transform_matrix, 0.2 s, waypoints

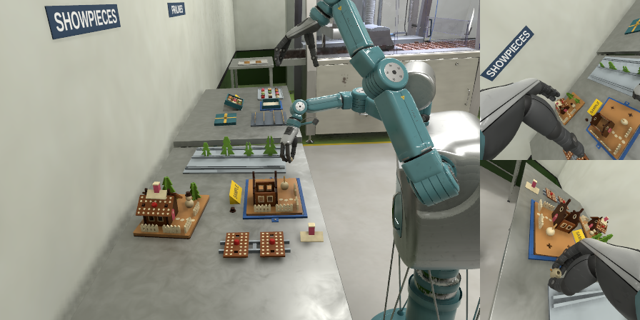R 577 -265 74, -3 -1 -100, 37 93 -2, 16, tips 15 30 124, 24 62 125, 6 61 125. L 496 9 525, 6 0 -100, -100 0 -6, 96, tips 15 12 123, 21 -106 124, 4 -106 125. Base. Camera 278 1209 711, 31 -87 -39, -95 -31 -6
right matrix: -0.926 0.375 -0.035 0.577 0.375 0.927 -0.006 -0.265 0.030 -0.019 -0.999 0.074; gripper: 0.016; thumb: 0.015 0.030 0.124; index: 0.024 0.062 0.125; middle: 0.006 0.061 0.125
left matrix: 0.000 -0.998 0.061 0.496 -1.000 0.000 0.002 0.009 -0.002 -0.061 -0.998 0.525; gripper: 0.096; thumb: 0.015 0.012 0.123; index: 0.021 -0.106 0.124; middle: 0.004 -0.106 0.125
base: 0.000 0.000 0.000

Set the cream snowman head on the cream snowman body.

right matrix: -0.977 0.211 -0.034 0.575 0.212 0.977 -0.013 -0.229 0.030 -0.020 -0.999 0.079; gripper: 0.001; thumb: 0.017 0.040 0.121; index: 0.023 0.055 0.123; middle: 0.006 0.059 0.124
left matrix: 0.000 -0.998 0.061 0.496 -1.000 0.000 0.001 0.009 -0.001 -0.061 -0.998 0.525
